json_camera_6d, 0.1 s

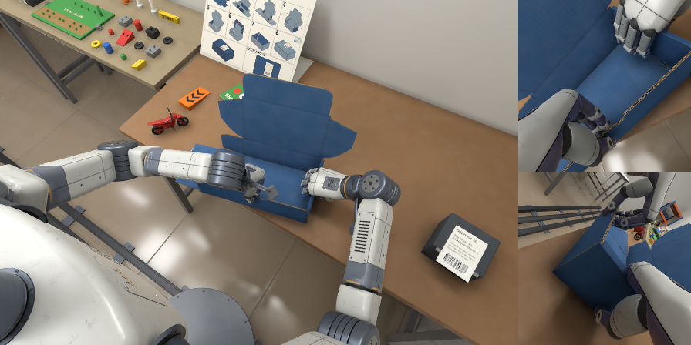R 163 62 866, -1 22 98, -95 -31 6, 4, tips 17 42 121, 21 61 124, 4 62 125, -13 63 122, -27 85 109. L -19 69 830, -7 68 73, -47 62 -62, 0, tips 16 -38 123, 21 -51 125, 4 -49 124, -12 -46 121, -27 -49 110. Base. Camera 1588, -5 -50 -86
{"right": {"position": [0.163, 0.062, 0.866], "rotation": [-0.315, 0.925, -0.212, -0.949, -0.310, 0.059], "gripper": 0.004, "thumb": [0.017, 0.042, 0.121], "index": [0.021, 0.061, 0.124], "middle": [0.004, 0.062, 0.125], "ring": [-0.013, 0.063, 0.122], "little": [-0.027, 0.085, 0.109]}, "left": {"position": [-0.019, 0.069, 0.830], "rotation": [0.879, 0.388, -0.276, -0.471, 0.625, -0.623], "gripper": 0.000, "thumb": [0.016, -0.038, 0.123], "index": [0.021, -0.051, 0.125], "middle": [0.004, -0.049, 0.124], "ring": [-0.012, -0.046, 0.121], "little": [-0.027, -0.049, 0.110]}, "base": [0.000, 0.000, 0.000]}

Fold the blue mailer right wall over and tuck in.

{"right": {"position": [0.163, 0.060, 0.864], "rotation": [-0.318, 0.925, -0.207, -0.948, -0.313, 0.055], "gripper": 0.000, "thumb": [0.018, 0.057, 0.114], "index": [0.020, 0.051, 0.121], "middle": [0.005, 0.053, 0.122], "ring": [-0.012, 0.059, 0.121], "little": [-0.027, 0.083, 0.109]}, "left": {"position": [-0.020, 0.070, 0.831], "rotation": [0.880, 0.388, -0.274, -0.469, 0.622, -0.627], "gripper": 0.000, "thumb": [0.017, -0.071, 0.106], "index": [0.019, -0.030, 0.114], "middle": [0.005, -0.036, 0.116], "ring": [-0.011, -0.043, 0.119], "little": [-0.027, -0.049, 0.110]}, "base": [0.000, 0.000, 0.000]}
